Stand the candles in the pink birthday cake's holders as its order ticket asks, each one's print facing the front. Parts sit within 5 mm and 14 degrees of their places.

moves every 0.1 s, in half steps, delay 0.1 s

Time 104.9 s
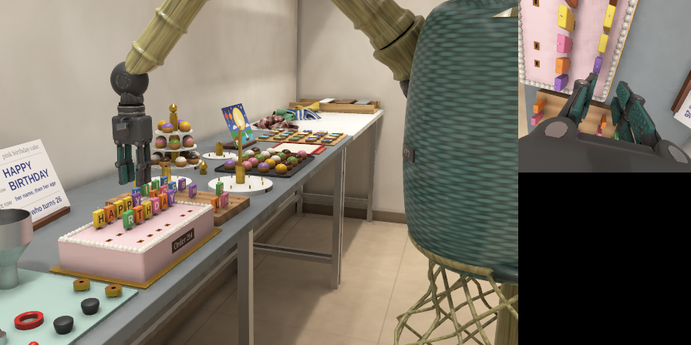C514 R424578561500600499407501536035e506431550

R487504612501502501500e490514569
R485504610e490516569
R485506610e488518568
R485514602e487524564
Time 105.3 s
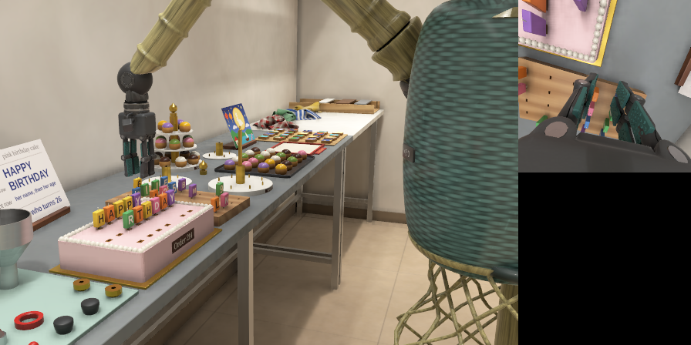C514 R420579585500600499407500537035e504434566

R488522588e486528556
R493528569e484530544
R493530549e484528532
R496526530e486522520
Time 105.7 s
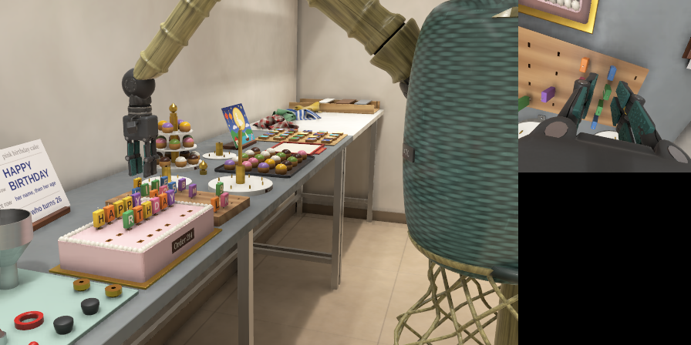C514 R418583602500600499407500537035e501439578

R497518517e490516510
R500508506e496508504
Re499502501
hold
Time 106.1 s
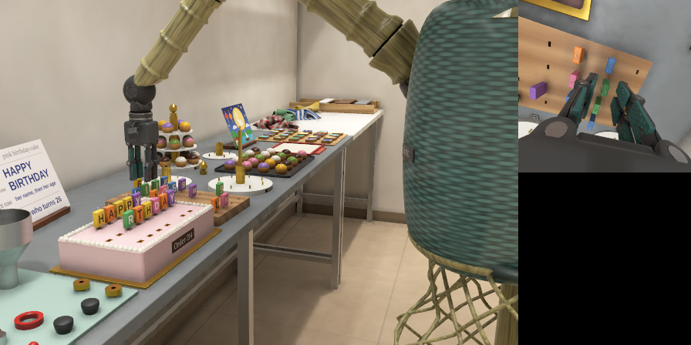C514 R418588606500600500407500537035e499443582

hold
R500516500
R500530500
R500540500
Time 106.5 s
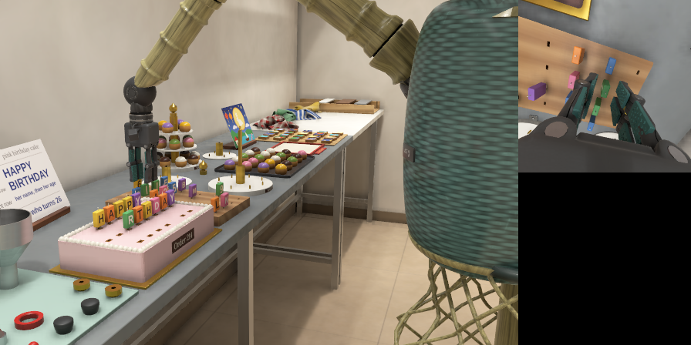C514 R418590606500600500407500537035e499443582

R500540500
R501532499
R500520497
hold
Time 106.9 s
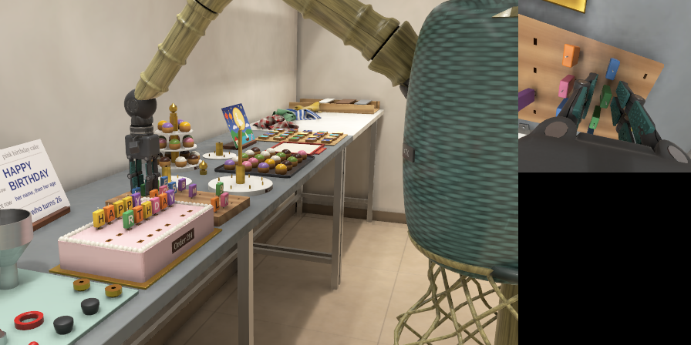C514 R418598607500600500407500537035e495448583

hold
R501498499500502500466
hold
R500500500
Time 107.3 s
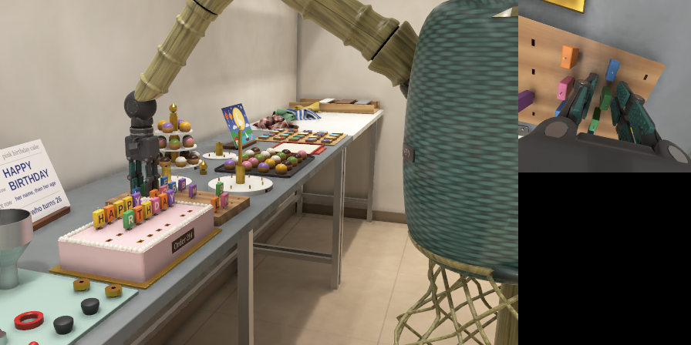C514 R418598606500600500408500538028e495449582

hold
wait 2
R501498499
R501484499
R500464500
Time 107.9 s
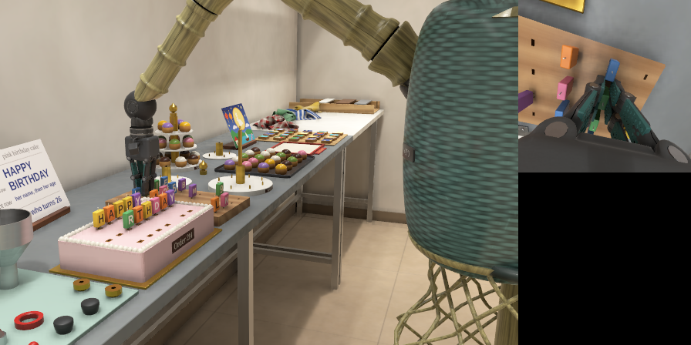C514 R418598606500600500408500538011e495449582

R500434497500498500500
R503414492e537450492
R506404475e541442479
R507410453e537444463
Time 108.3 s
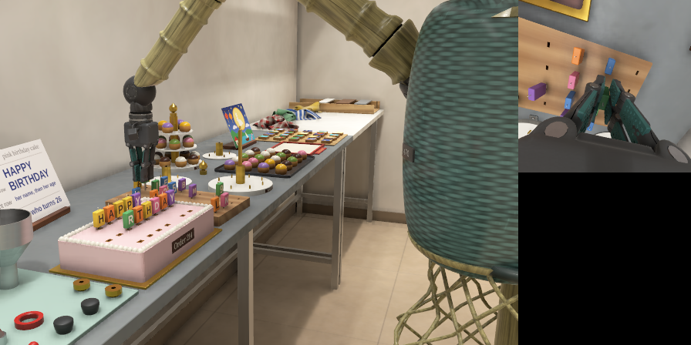C514 R418586606499600500407500537011e500441581

R507432425501498499500e529454446
R509460404
R509484393
R509494390
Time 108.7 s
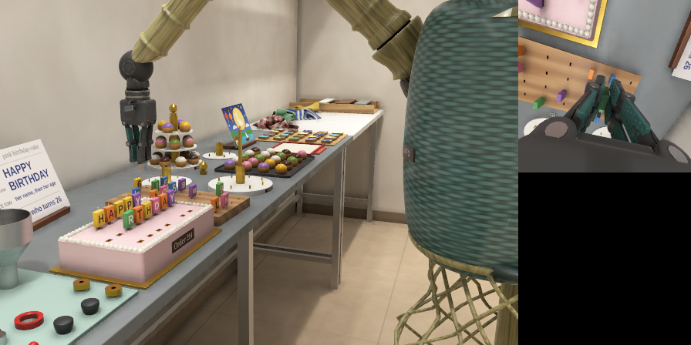C514 R419571591500600500407500536011e507431570

R510500391
R510500391499498499500e507492439
R509500390e507494442
R509500390
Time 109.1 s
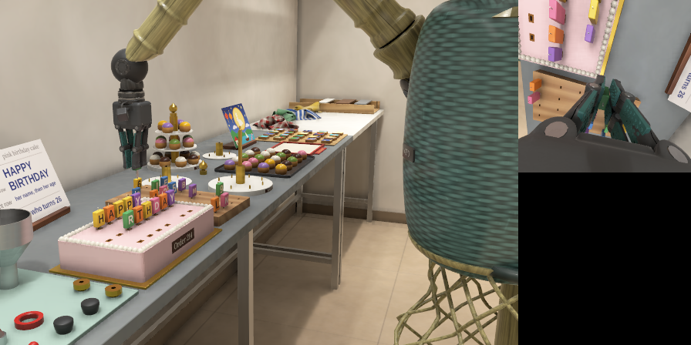C514 R421571568500600500407500536011e508429555

R512502390499498501500
R512500390
R510500391
R509500390
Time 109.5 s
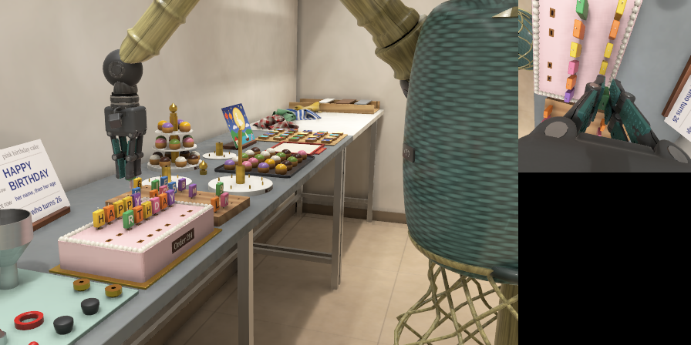C514 R424571544500600500406500535011e510428540

R509500393e512504441
R509498395500498500500e513506445
R509498407
R507500419
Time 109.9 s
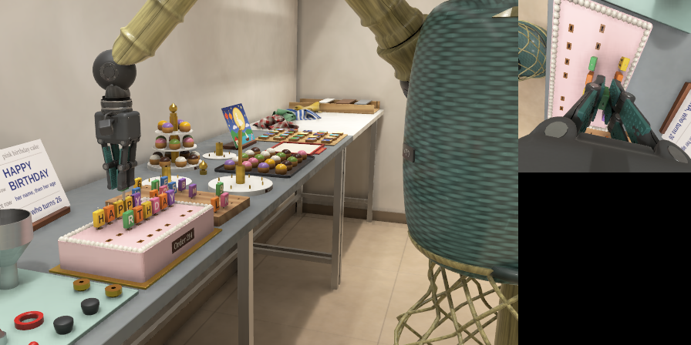C514 R425571520500600500406500534011e513429525

R506502435e503504480
R506502449e496500501
R503500466e497500506
R502498479e500502497
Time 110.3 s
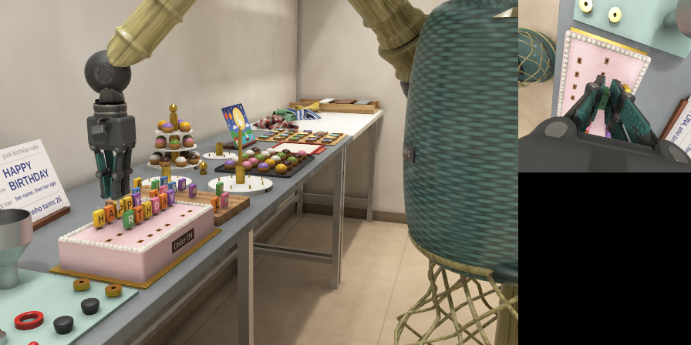C514 R427571507500600501406500534011e514430519

R501500487
R501498496500498500500
hold
hold
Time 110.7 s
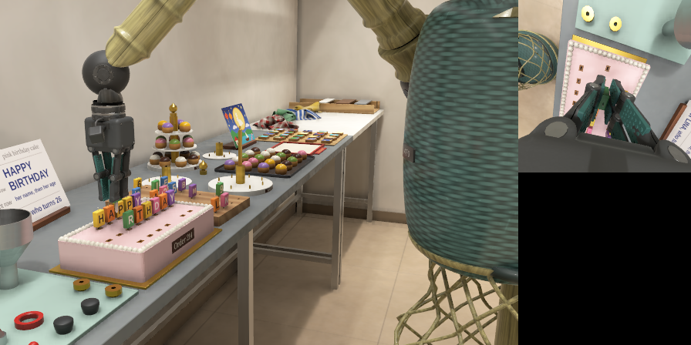C514 R427571502500600500406500534011e514430519

R500500500
hold
R500510500
R500526500
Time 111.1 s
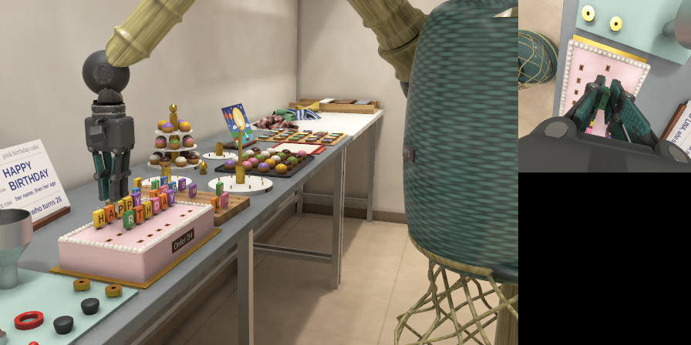C514 R427571503500600500406500533011e514430519

R500540500
R500542500
R501538501
R503530503
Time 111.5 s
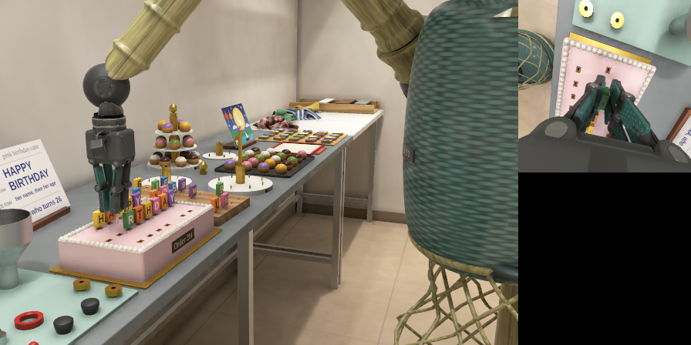C514 R427577503500600500406500533011e511434518

R503526503
R500524503
R499524501
R500524500
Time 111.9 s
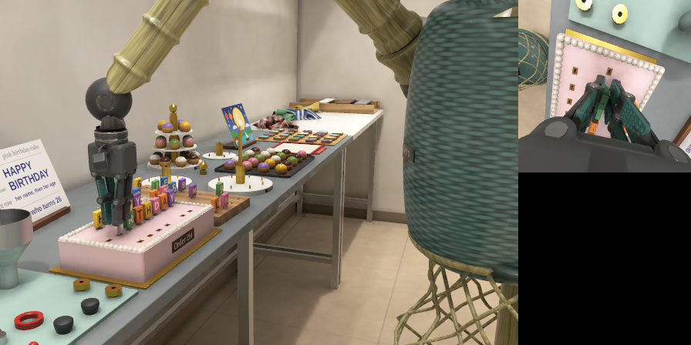C514 R427585503500600500406500533011e508437518

R501518499
hold
hold
hold
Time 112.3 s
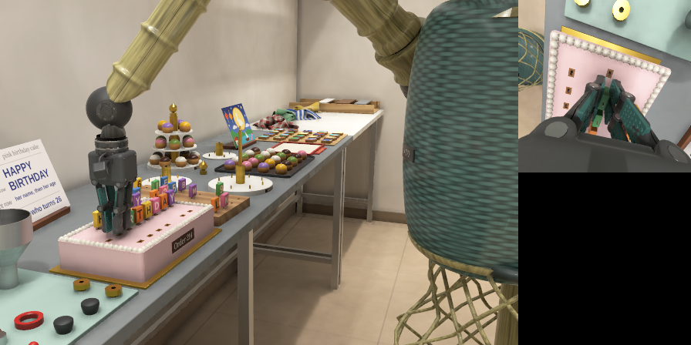C514 R427588503500600500406500533011e507439517

hold
hold
hold
R500500500500500500523
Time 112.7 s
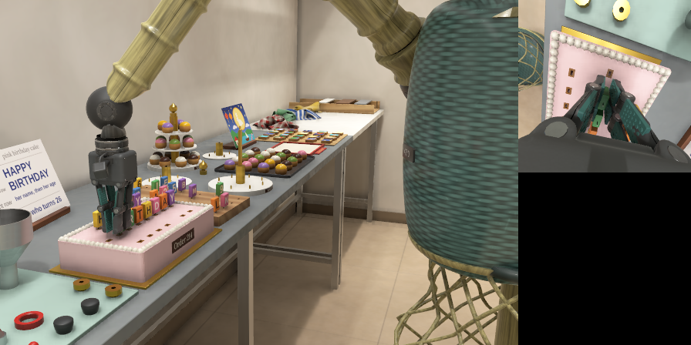C514 R428588503500600500406500533011e507439517

hold
hold
hold
R500492500
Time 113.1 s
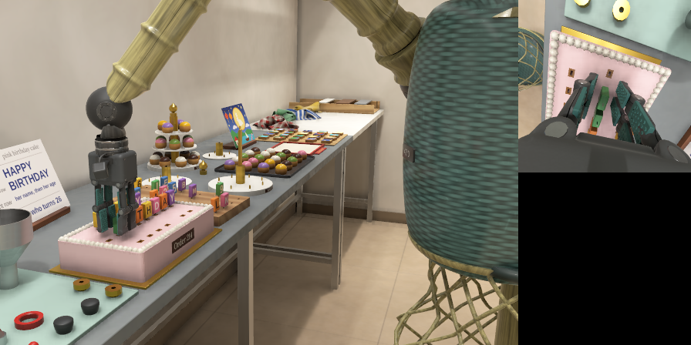C514 R427588503500600500406500533035e506439517

R500478500
R503460511500502500500
R505444531
R508450562e520460548
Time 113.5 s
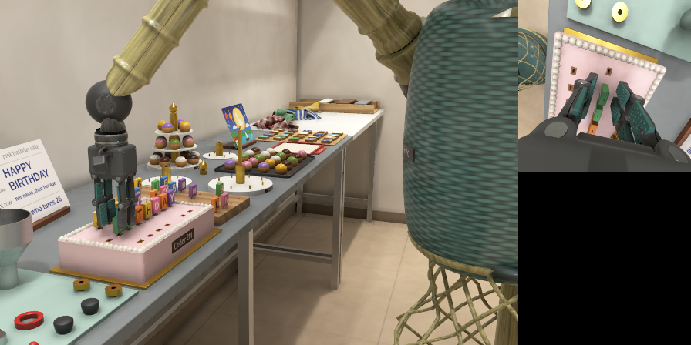C514 R428584504500600500406500534035e509436518

R511472591e507468567
R512494609499502499500
R512502612
R514504610
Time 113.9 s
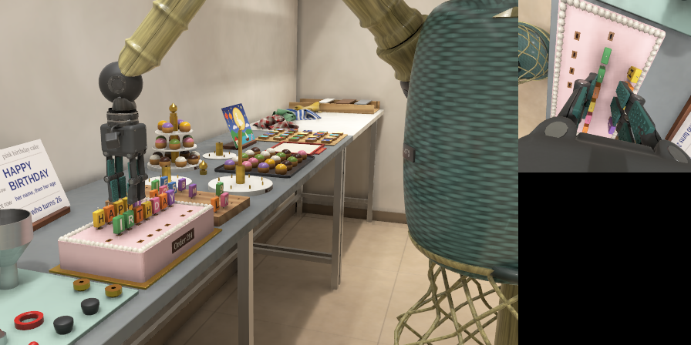C514 R430577522500600500406500535035e511429530

R514502610
R512502612501502501500e498490572
R512502612e500492574
R514502613501502499500e501496572
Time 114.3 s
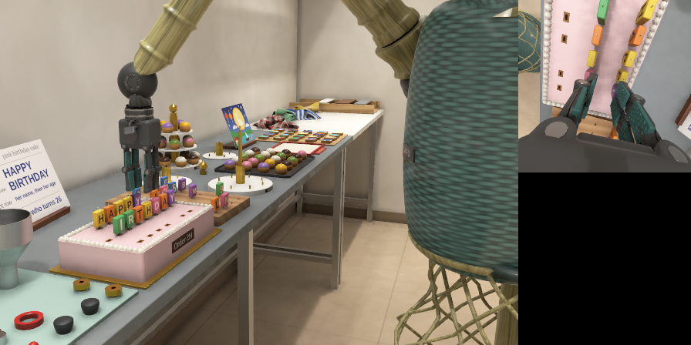C514 R432578546500600499407500536035e511427546

R514502610e501498569
R512504609e502500571
R514504610500502500500
R514502613
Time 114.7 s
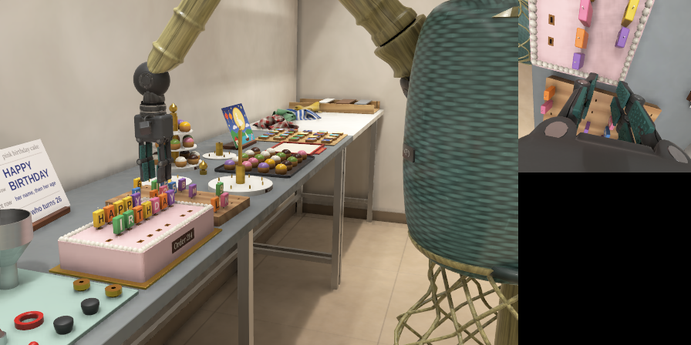C514 R435578570500600499407500536035e511426562

R512502612
R512502609503502500500
R512504609e508508568
R512508603
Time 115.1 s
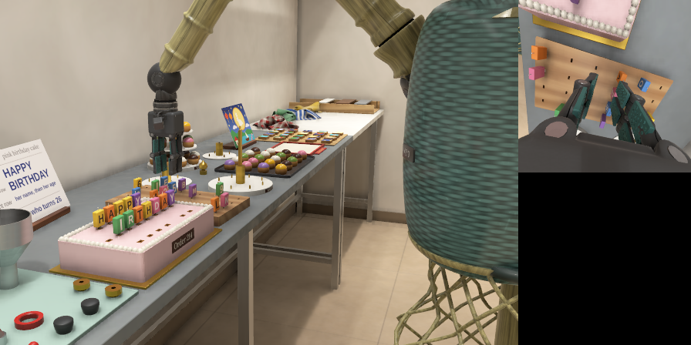C514 R437579592500600499407500537035e513427578

R512518598500500500500
R509526581
R507530561
R504528538
